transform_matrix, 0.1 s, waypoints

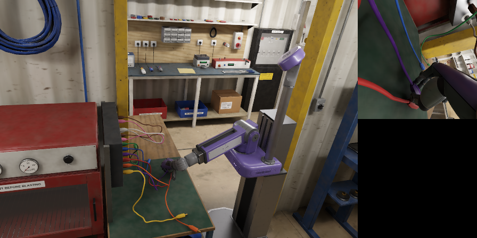R 557 -49 31, -26 -47 -84, 75 -65 13, 16, tips 14 33 122, 24 63 123, 6 64 123, -8 28 66, -17 30 57. Base. Camera 967 1343 1157, -28 -85 -45, -96 28 8
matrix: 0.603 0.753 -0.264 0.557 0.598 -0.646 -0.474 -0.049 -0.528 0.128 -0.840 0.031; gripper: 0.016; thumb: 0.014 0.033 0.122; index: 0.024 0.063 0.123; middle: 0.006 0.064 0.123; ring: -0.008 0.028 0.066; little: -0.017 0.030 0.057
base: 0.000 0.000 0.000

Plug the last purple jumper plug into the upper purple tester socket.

matrix: 0.637 0.653 -0.409 0.535 0.504 -0.755 -0.420 -0.066 -0.583 0.061 -0.810 0.093; gripper: 0.001; thumb: 0.017 0.055 0.113; index: 0.022 0.050 0.120; middle: 0.006 0.052 0.118; ring: -0.008 0.028 0.064; little: -0.016 0.031 0.057
